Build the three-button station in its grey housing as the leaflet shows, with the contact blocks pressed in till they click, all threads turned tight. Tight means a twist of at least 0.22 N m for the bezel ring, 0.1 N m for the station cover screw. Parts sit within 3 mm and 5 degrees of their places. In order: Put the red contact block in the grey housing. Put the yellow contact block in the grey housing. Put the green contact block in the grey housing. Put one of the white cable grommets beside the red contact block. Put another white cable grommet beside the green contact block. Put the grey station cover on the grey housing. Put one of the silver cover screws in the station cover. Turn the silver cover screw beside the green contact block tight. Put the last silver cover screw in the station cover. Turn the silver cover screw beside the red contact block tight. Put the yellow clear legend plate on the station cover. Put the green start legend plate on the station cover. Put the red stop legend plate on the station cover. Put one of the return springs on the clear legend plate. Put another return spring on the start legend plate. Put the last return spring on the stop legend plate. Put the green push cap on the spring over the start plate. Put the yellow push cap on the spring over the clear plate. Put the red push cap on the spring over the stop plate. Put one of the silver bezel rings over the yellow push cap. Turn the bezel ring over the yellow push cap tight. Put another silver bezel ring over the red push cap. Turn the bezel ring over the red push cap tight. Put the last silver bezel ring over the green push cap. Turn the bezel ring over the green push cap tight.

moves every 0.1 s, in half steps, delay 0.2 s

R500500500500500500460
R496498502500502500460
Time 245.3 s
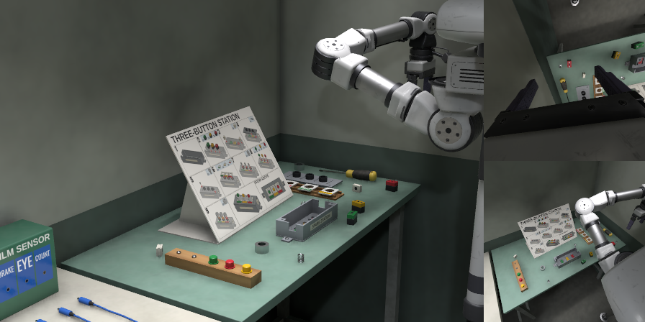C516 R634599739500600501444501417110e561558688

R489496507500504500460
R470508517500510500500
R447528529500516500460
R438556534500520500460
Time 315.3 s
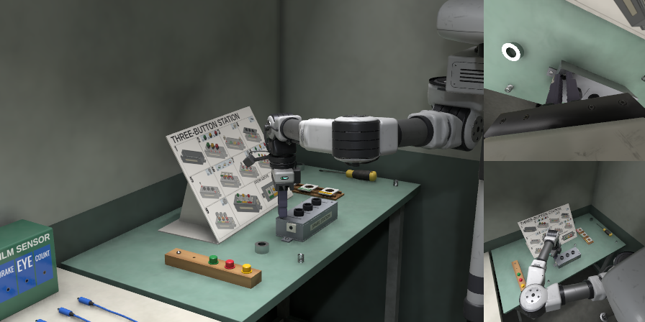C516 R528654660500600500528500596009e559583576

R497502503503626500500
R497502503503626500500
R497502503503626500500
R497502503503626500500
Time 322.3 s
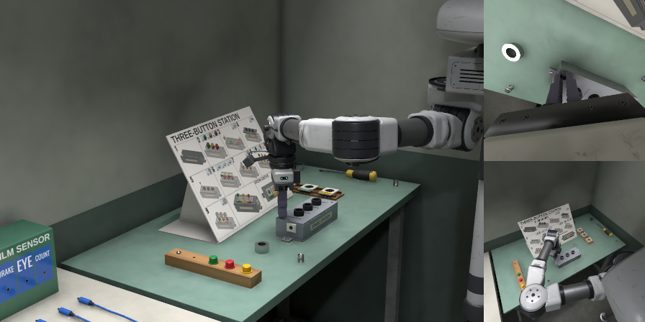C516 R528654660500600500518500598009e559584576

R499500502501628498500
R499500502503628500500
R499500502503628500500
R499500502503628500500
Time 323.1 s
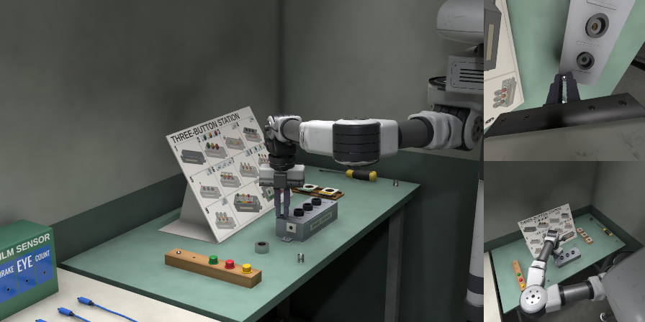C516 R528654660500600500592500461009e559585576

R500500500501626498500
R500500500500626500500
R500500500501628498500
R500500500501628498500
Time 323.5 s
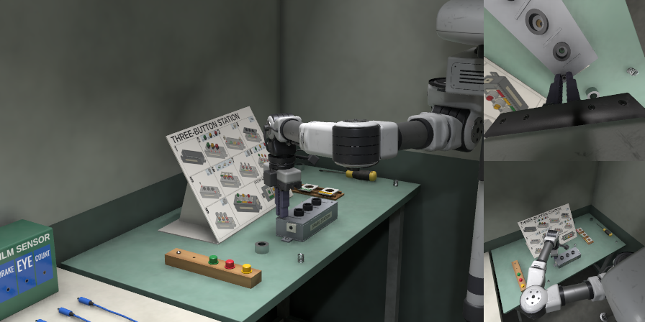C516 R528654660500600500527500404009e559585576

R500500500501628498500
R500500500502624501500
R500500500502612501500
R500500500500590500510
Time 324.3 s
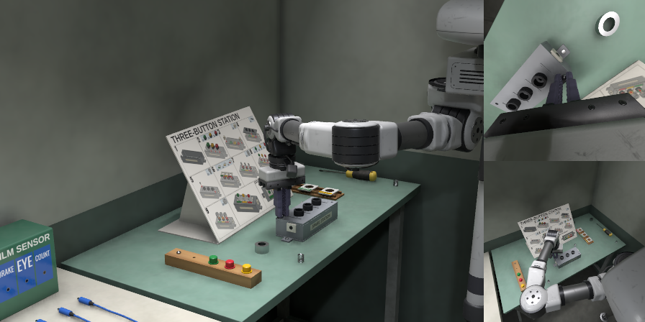C516 R528654660500600500409500459013e559585576

hold
hold
hold
R500500500500468500500e499508502
R500500500500432500500
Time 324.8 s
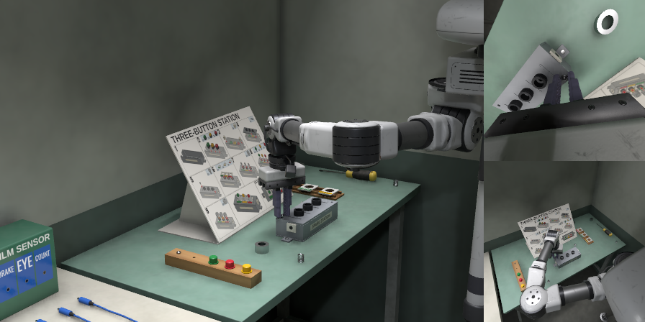C516 R528654660500600500409500459015e559585576

R500500500500400500500
R500502500500384500500
R500500500500374500500
R500500500500372500500
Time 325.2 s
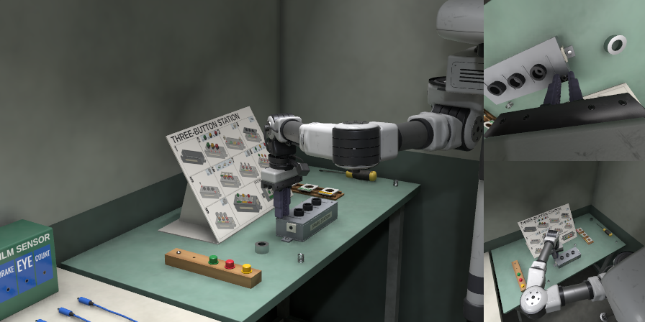C516 R528654660500600500459500409015e559585576

R500500500498372499500e499500502
R500500500498374499500
R500500500500374500500
R500500500499372502500e500500500
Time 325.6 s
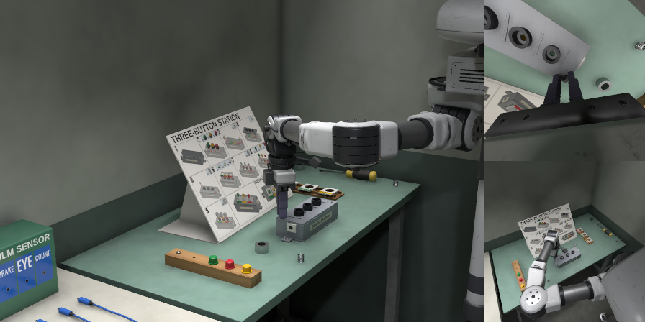C516 R528654660500600500535500406015e559585576

R500500500499372502500
R500500500500372500500
R500500500500372500500
R501500498500372500500
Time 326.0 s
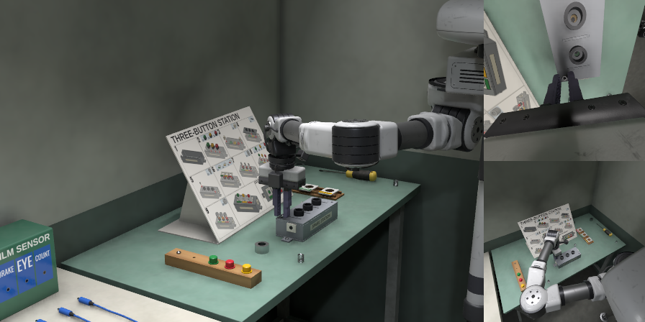C516 R528654660500600500595500469015e559584576

R500500500499372502500e499502502
R500500500499372502500
R500500500500374500500
R500500500500374500500
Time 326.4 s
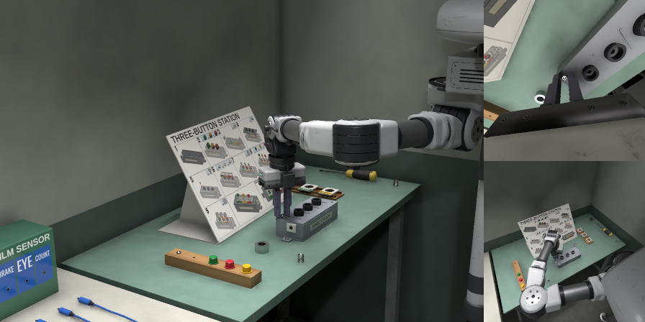C516 R528654660500600500583500555015e559584576

R500500500500372500500
R500500500500372500500
R500500500500372500500
R500500500498372499500e499500502
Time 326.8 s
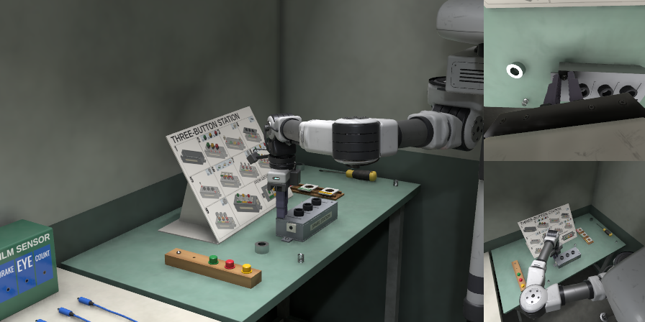C516 R528654660500600500509500600015e559583576

R500500500497372500500
R500500500499372502500
R500500500499374502500
R500500500500376500500e500500500
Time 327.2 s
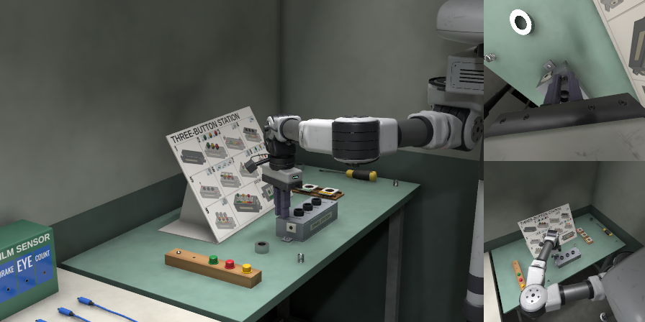C516 R528654660500600500428500569015e559582576

R500500500500390500500
R500500500500410500485
R500500500500446500500
R500498500500478500500
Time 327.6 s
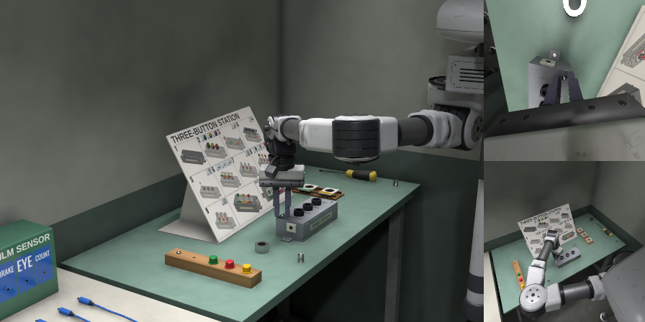C516 R528654660500600500400500500015e559582576

hold
hold
R500500500
R500500500500506500500
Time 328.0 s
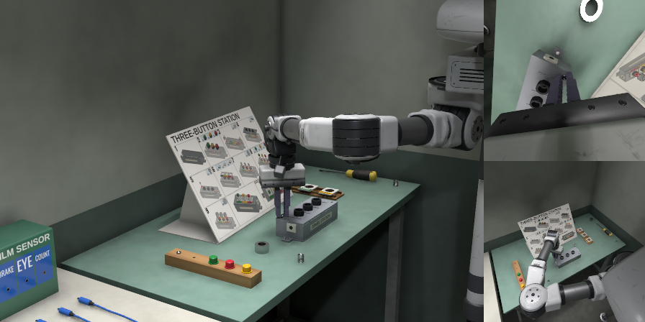C516 R528654660500600500401500490009e559581576

R500500500500534500500
R500500500500566500500
R500500500500598500500
R500500500500616500500e499508502
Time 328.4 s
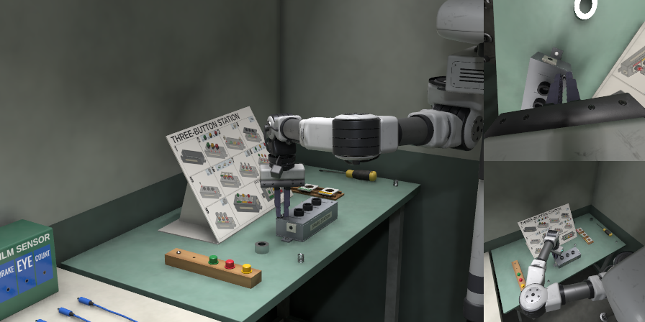C516 R528654660500600500401500513009e559581576

R500500500500626500500
R500500500501626498500
R500500500501628498500
R500500500500628500500
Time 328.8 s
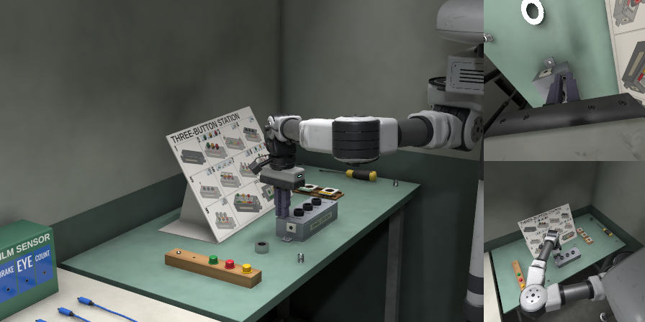C516 R528654660500600500444500583009e559583576

R500500500500628500500
R500500500501628498500e501510496
R500500500501628498500
R500500500501626498500
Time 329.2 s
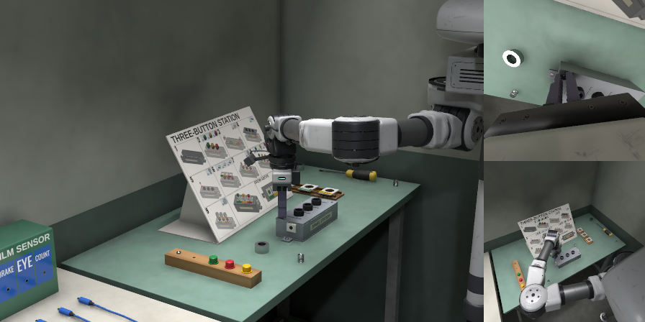C516 R528654660500600500529500596009e559583576

R500500500503626500500
R500500500501628498500
R500500500501628498500
R500500500500628500500e500508500
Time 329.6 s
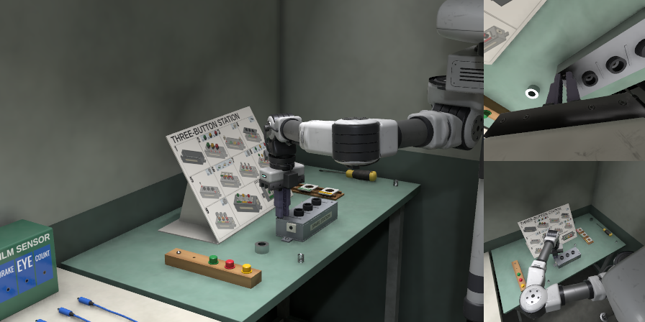C516 R528654660500600500593500537009e559584576

R500500500501628498500
R500500500501628498500
R500500500501628498500
R500500500500628500500
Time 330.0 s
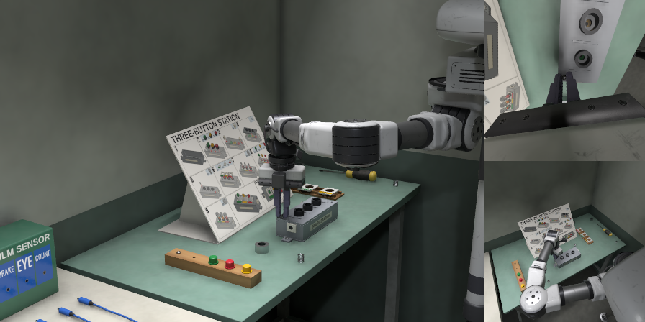C516 R528654660500600500587500451009e559585576

R500500500500628500500
R500500500501626498500
R500500500501626498500
R500500500501628498500
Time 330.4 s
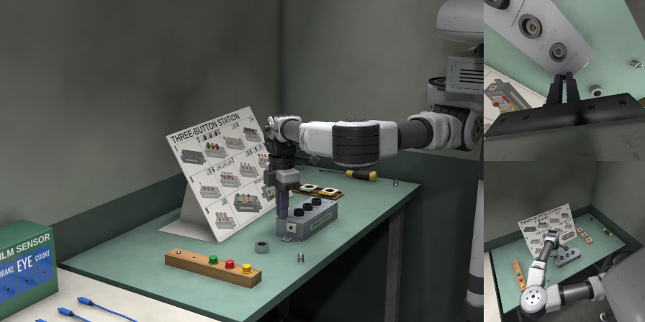C516 R528654660500600500516500401009e559585576

R500500500502628501500e501506498
R500500500502626501500
R500500500500612500500
R500500500500590500510
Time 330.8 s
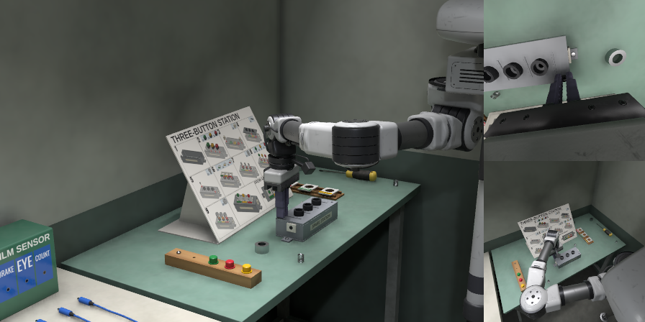C516 R528654660500600500433500425009e559585576

R500500500501554498507
hold
hold
hold
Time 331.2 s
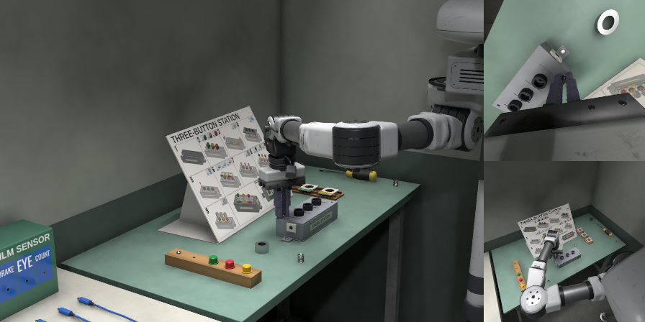C516 R528654660500600500408500460009e559585576

hold
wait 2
R500500500500466500500
R500500500499430502500e499506502
R500500500499400502500
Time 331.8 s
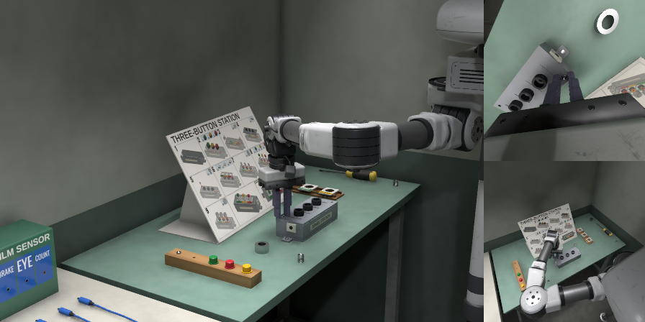C516 R528654660500600500412500453016e559585576

R500500500500384500500
R500500500500374500500
R500500500500372500500
R500500500500372500500
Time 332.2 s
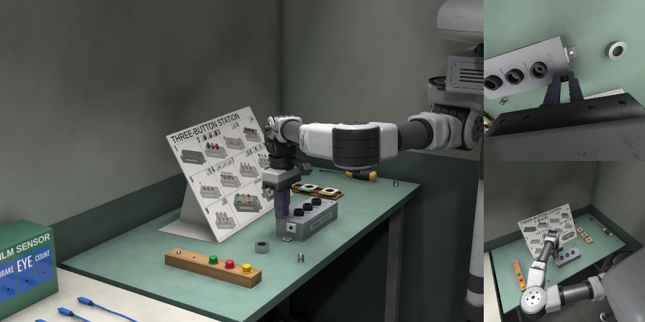C516 R528654660500600500459500409016e559585576

R500500500500372500500
R500500500498372499500e499500502
R500500500498372499500
R500500500500372500500
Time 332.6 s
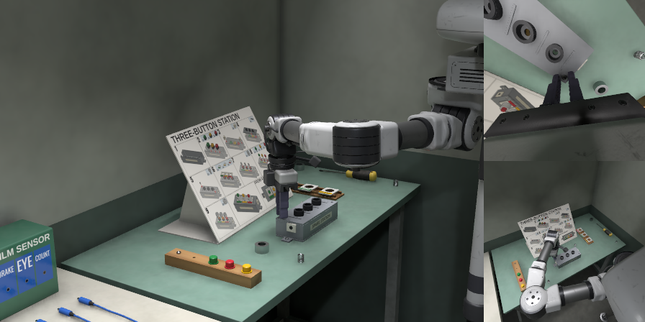C516 R528654660500600500556500417016e559585576

R500498500499374502500
R500500500499374502500e499502502
R500500500500372500500
R500500500500372500500
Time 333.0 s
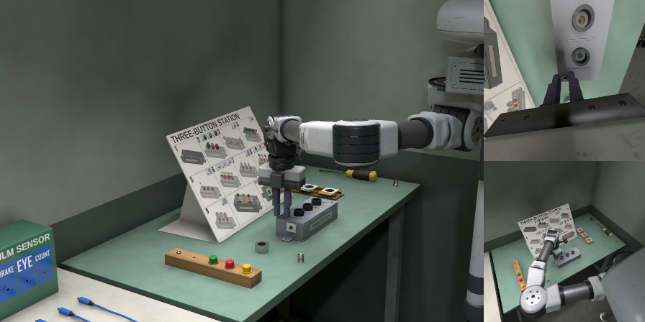C516 R528654660500600500598500480016e559584576

R501500498500372500500
R500500500499372502500
R500500500499372502500
R500500500500374500500e500504500
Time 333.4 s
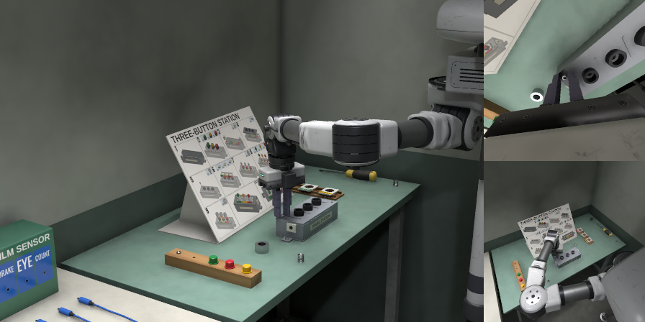C516 R528654660500600500577500564016e559583576

R500500500500374500500
R500500500500372500500
R500500500500372500500
R500500500500372500500
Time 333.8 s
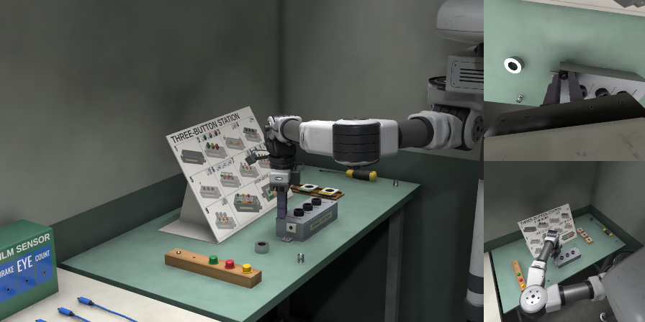C516 R528654660500600500498500600016e559583576

R500500500498372499500
R500500500498372499500e499498502
R500500500499376502500
R500498500499388502500
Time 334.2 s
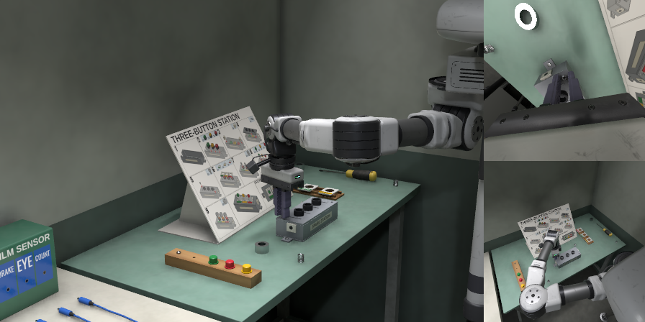C516 R528654660500600500421500561016e559582576

R500498500500408500484
R500500500500446500500
hold
R500500500500496500500
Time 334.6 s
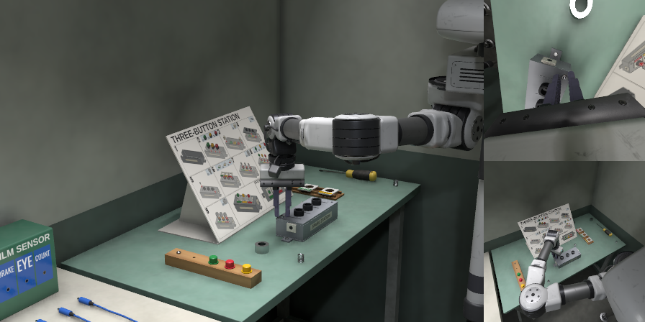C516 R528654660500600500400500493013e559581576

R500500500500504500500
R500500500500534500500
R500500500500568500500
R500500500500598500500e499508502
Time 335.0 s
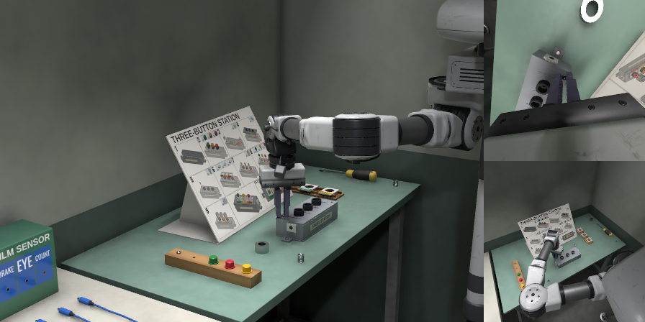C516 R528654660500600500400500492009e559581576

R500500500500616500500
R500500500500626500500
R500500500501628498500
R500500500501626498500
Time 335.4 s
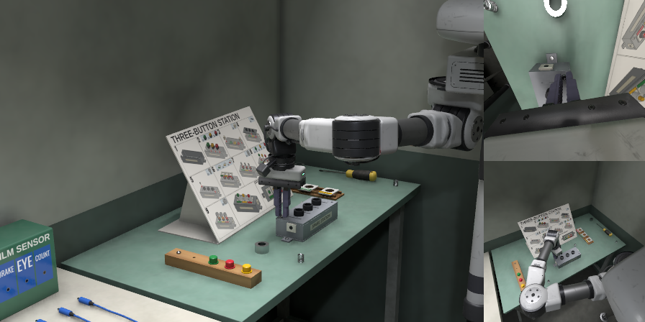C516 R528654660500600500419500559009e559582576

R500500500501626498500e501510496
R500500500500628500500
R500500500500628500500
R500500500501628498500
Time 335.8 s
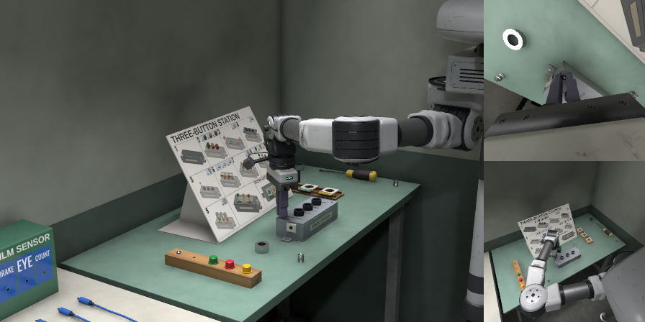C516 R528654660500600500495500600009e559583576

R500500500501628498500
R500500500501628498500e501506498
R500500500503628500500
R500500500503628500500
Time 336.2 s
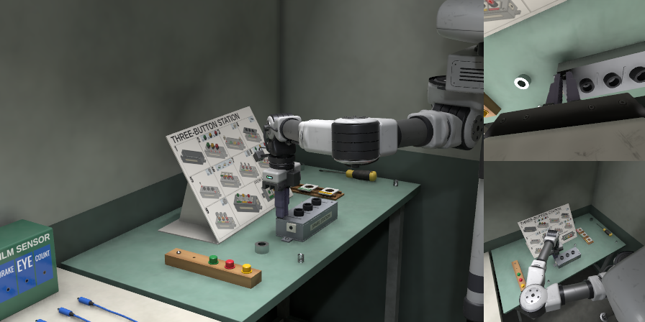C516 R528654660500600500575500566009e559583576

R500500500500626500500
R498500499500626500500
R498500499500628500500
R498500499501628498500
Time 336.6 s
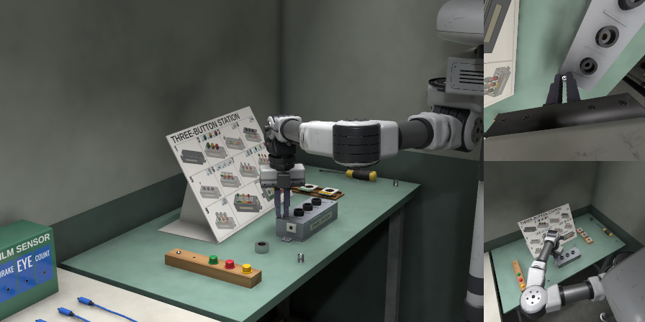C516 R528654660500600500596500472009e559584576

R498500499500628500500
R498500499500628500500e501508496
R498500499502628501500
R498500499500628500500
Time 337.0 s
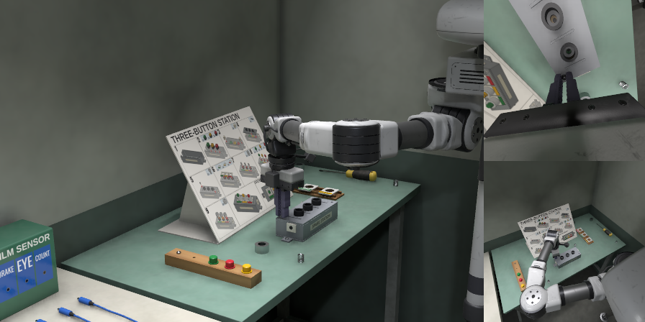C516 R528654660500600500548500412009e559585576

R500500500500626500500
R500500500500626500500
R500500500500626500500
R498500499501612498500
